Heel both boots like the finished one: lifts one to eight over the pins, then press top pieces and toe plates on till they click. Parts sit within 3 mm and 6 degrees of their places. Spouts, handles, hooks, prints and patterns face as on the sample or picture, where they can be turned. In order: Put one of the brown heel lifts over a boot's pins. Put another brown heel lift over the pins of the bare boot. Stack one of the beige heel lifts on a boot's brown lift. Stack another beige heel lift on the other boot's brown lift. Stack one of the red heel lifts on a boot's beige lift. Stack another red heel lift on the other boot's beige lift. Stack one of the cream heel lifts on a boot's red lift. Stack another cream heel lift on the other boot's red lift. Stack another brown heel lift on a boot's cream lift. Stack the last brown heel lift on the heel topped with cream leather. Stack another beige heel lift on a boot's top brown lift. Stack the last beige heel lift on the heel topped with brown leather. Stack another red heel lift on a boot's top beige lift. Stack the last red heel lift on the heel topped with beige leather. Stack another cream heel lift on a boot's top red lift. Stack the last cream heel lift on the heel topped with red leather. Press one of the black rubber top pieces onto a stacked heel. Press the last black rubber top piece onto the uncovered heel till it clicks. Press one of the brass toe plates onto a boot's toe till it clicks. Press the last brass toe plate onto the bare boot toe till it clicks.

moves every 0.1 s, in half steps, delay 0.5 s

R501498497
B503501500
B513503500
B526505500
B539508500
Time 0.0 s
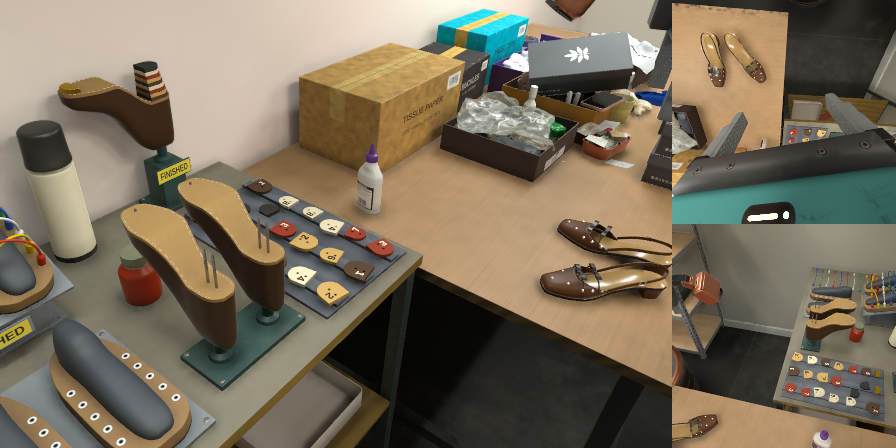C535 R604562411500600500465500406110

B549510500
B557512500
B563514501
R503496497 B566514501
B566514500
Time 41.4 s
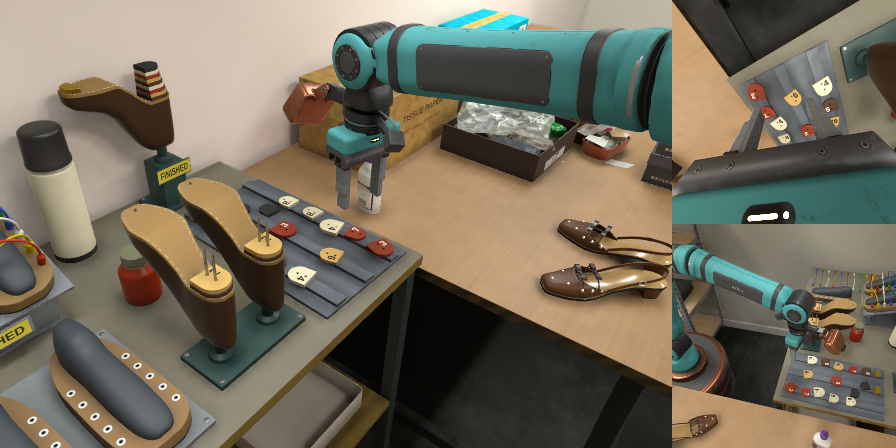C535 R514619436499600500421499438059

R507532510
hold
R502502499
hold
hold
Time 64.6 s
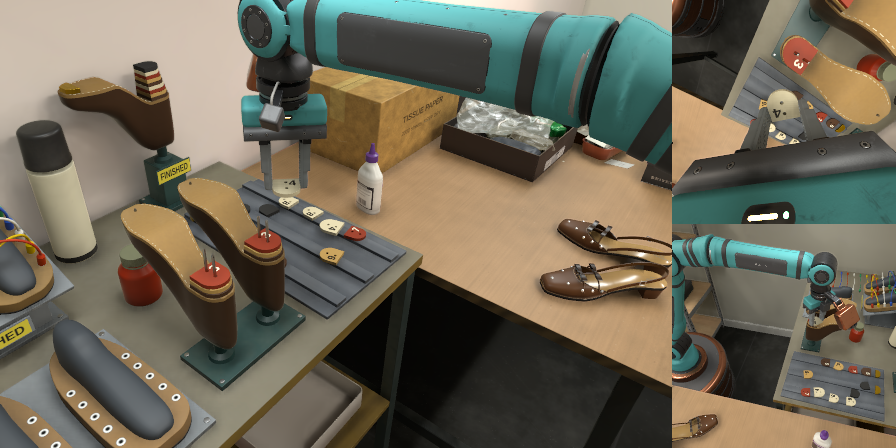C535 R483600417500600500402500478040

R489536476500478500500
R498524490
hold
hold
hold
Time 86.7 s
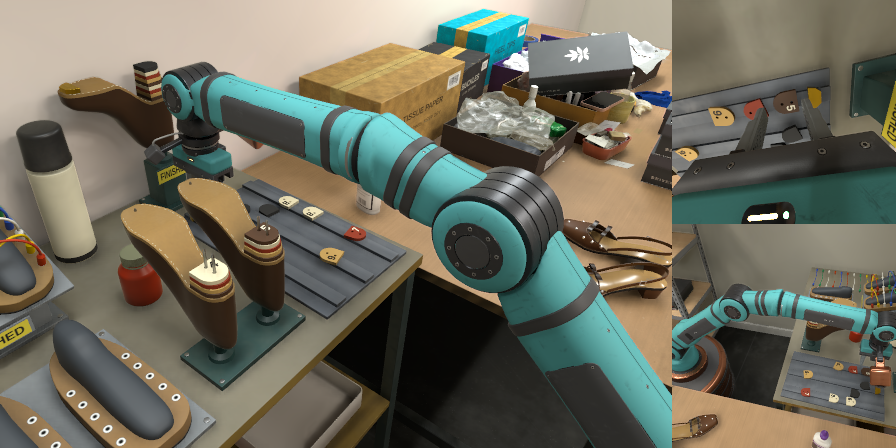C535 R442643462500600500421500562048

R501510497
R501522497
R501532497
R501532497
R501526497
R501516497
R501508497500500500483
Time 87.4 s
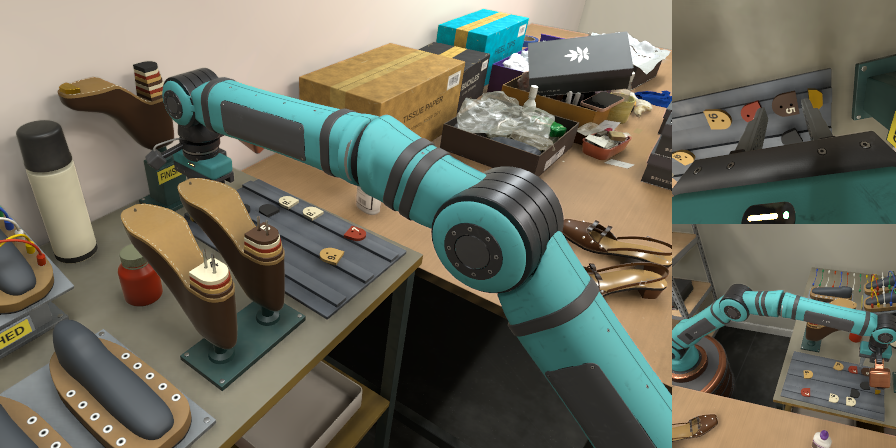C535 R442645462500600500421500562048

R501502497
hold
hold
R501496497
R501486497
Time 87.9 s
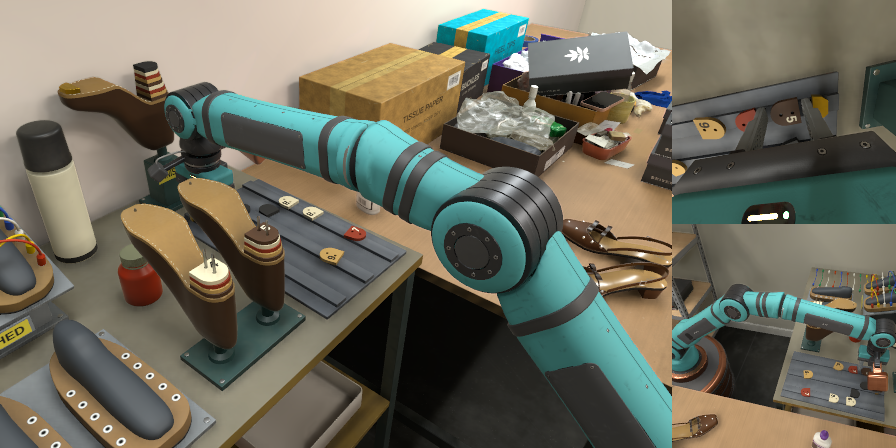C535 R442652462500600500421500562048

R501470497
R503438497
R504408494
R504374485
R507352475
R509340461
R513338446
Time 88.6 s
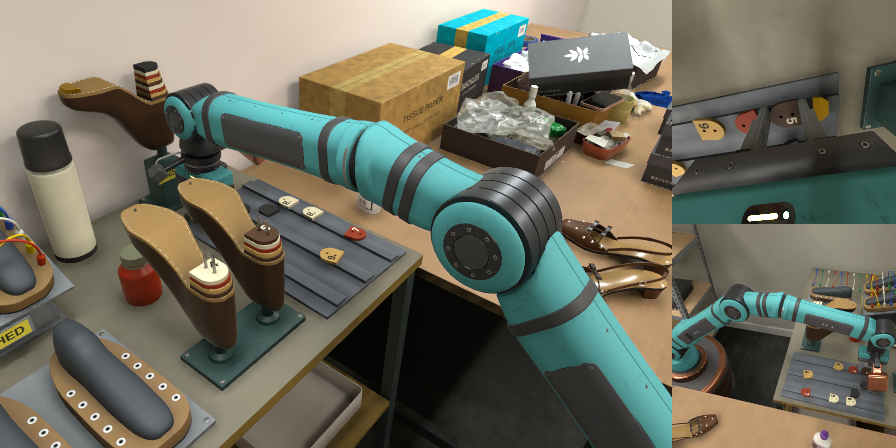C535 R442651462500600500421500562039

R517344429
R521352414
R526364396
R529376382
R533394367500498500500
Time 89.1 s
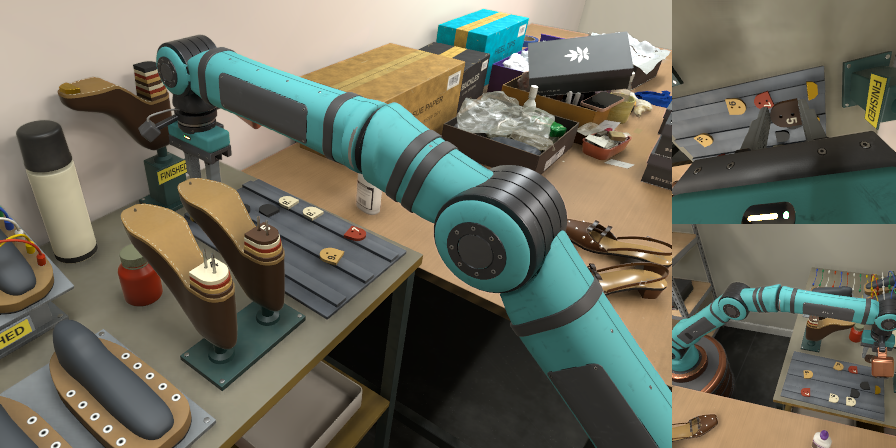C535 R443628459500600500421500562039

R534410356
R537430348
R539448341
R542472337
R541494335
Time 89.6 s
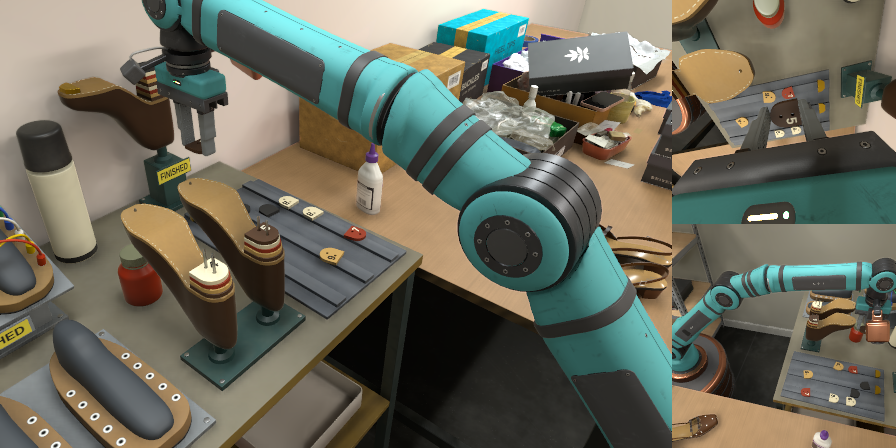C535 R447599442500600500421500562039

R540524338
R536550350
R532574379
R524584411
R514574448
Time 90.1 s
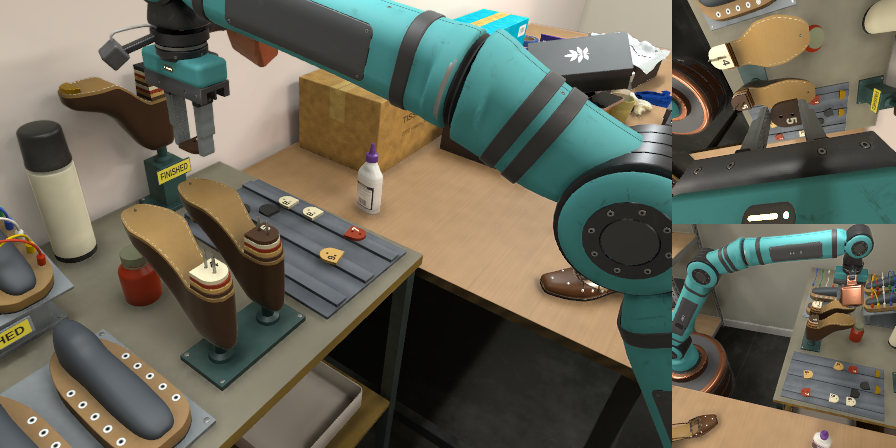C535 R454586412500600500421500561039

R508556473
R504530489
hold
hold
hold
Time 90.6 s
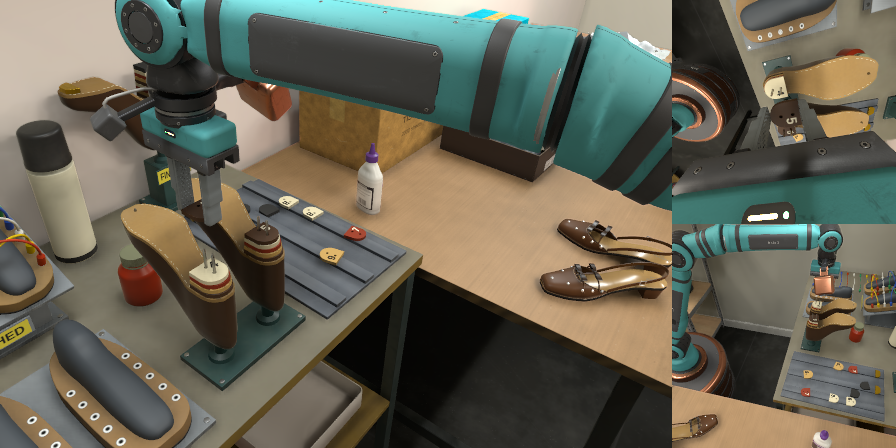C535 R460595385500600500421500561039

R502498499
hold
hold
R502500499
hold
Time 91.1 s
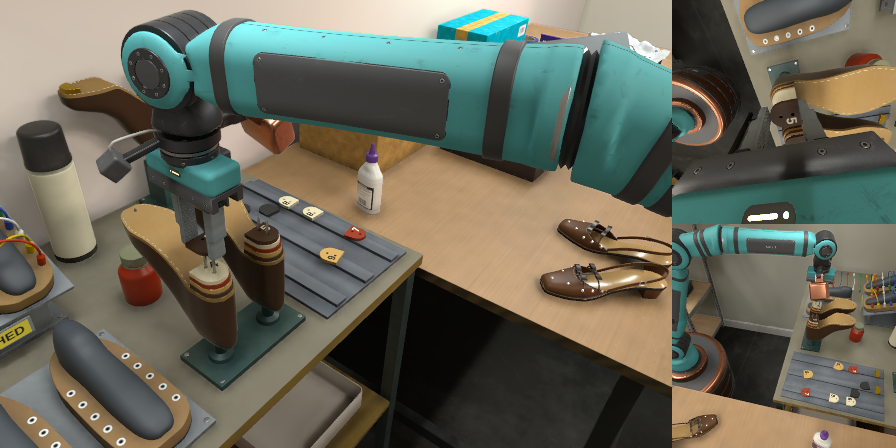C535 R461603381500600500421500561039

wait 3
R502504499
R502512499
R502520499
R502526499
R502534499
R502538499
R502534499
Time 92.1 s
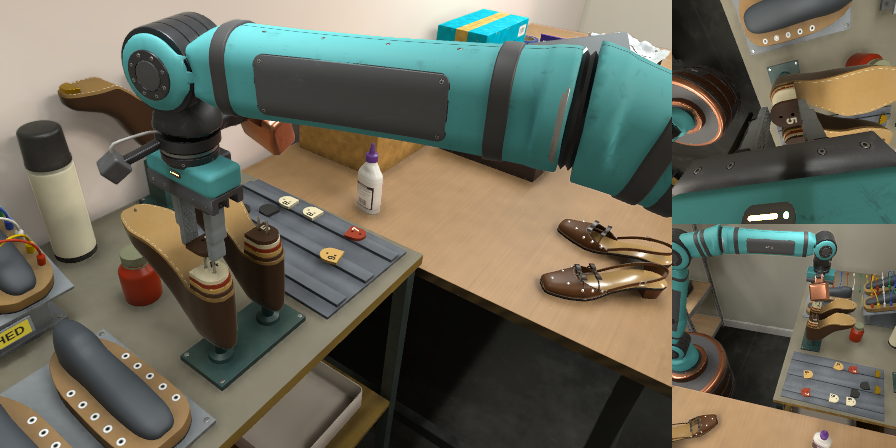C535 R461604381500600500421500561039

R502524499
R502512499
hold
hold
hold
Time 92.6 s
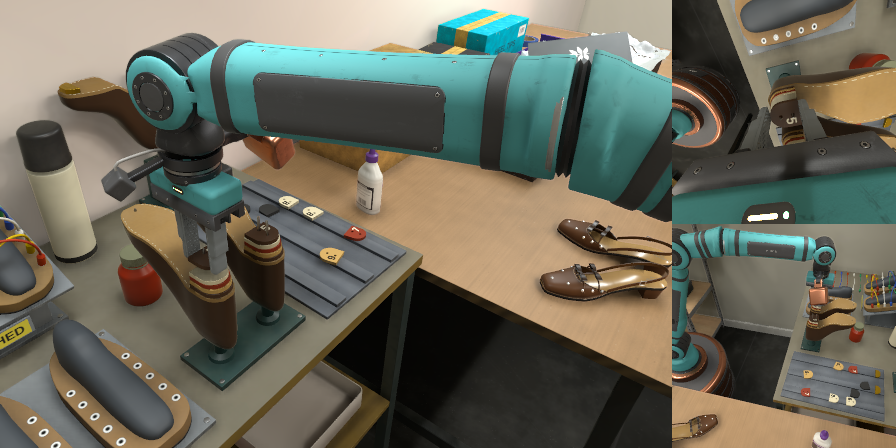C535 R461610381500600500421500561039

R502498499500500500514
R502494499
R502484499
R502470499
R502442499
R503420503
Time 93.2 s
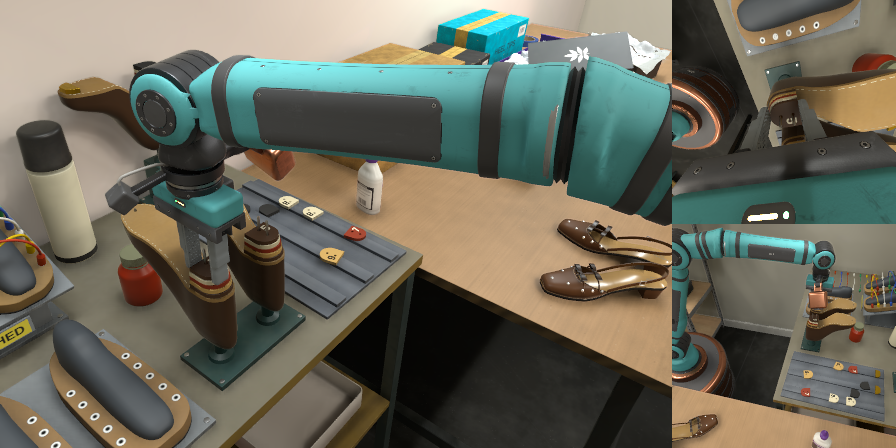C535 R461613382500600500421500561039

R514406516500498500500
R527410536500496500500
R548434568500494500500
R567466597500492500497
R581502617500490500500
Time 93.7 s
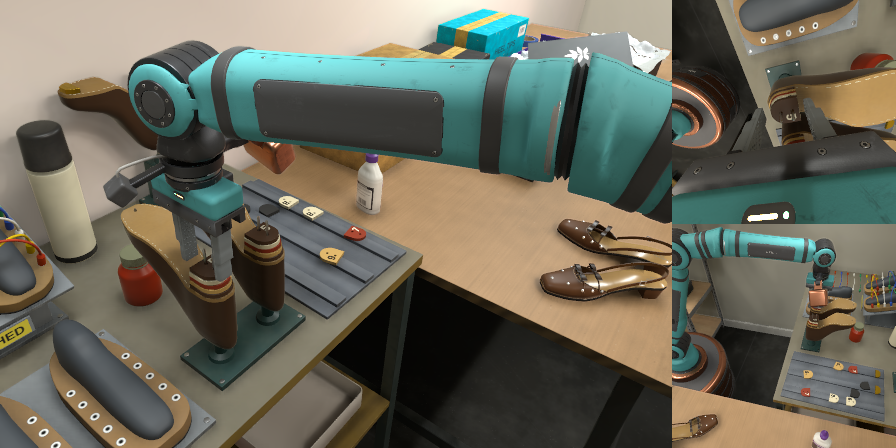C535 R461609382500600500421500561053

R586532626500488500500
R586554624502486499500
R584568620502486499500
R580580616502486499500
R578590612502486499500
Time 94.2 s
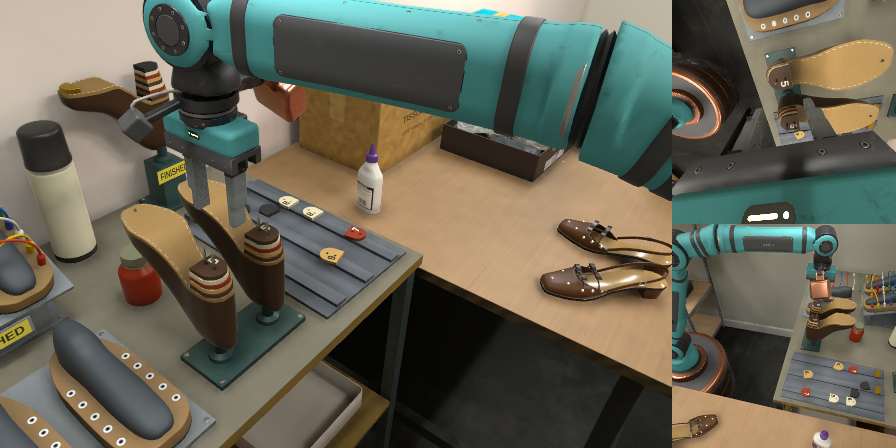C535 R467594390500600500419500559052

R573600605502486499500
R571608600502486499500
R564618590502486499500
R556624578502488499500
R544618559502490499500
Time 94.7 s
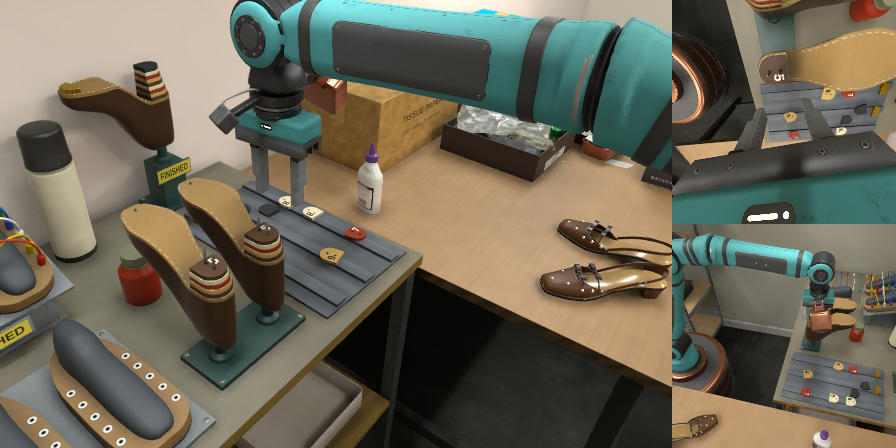C535 R484605415500600499414500551050

R532608543
R519582524
R511558510
R503530503
hold
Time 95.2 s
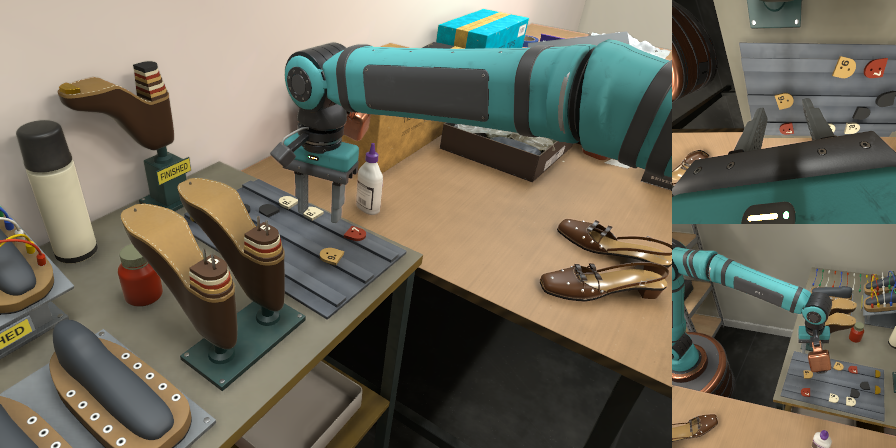C535 R497627435500600499409500542050

hold
hold
R501496497
hold
hold
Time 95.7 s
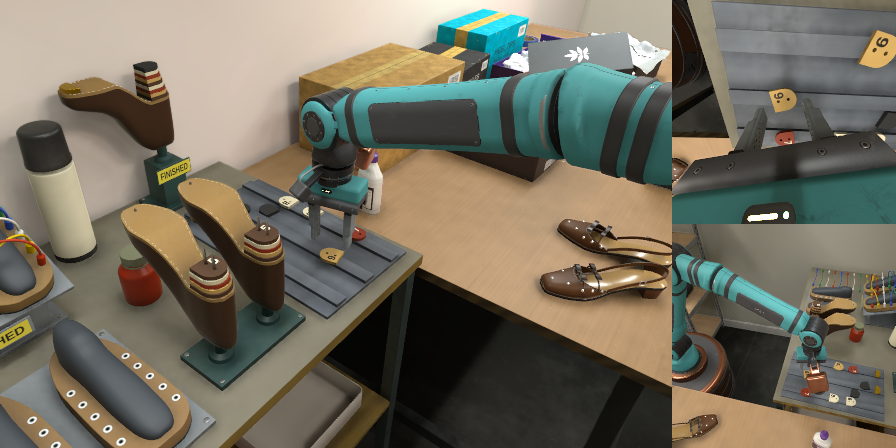C535 R501644441500600500408500540050

hold
R501496497
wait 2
R501502497
R500510496
R500522496
R501532497
R501532497
R501526497
R501516497
R501508497501500502479
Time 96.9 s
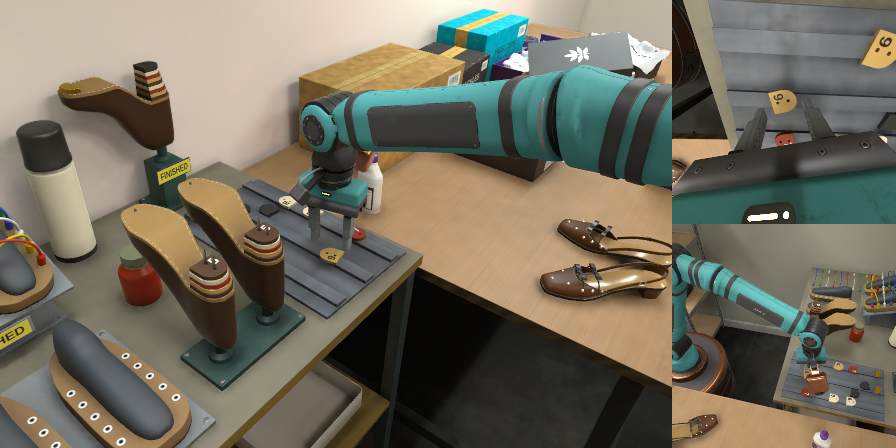C535 R501645441500600500408500540050

hold
hold
R501498497500500500500
R501496497
R499486498
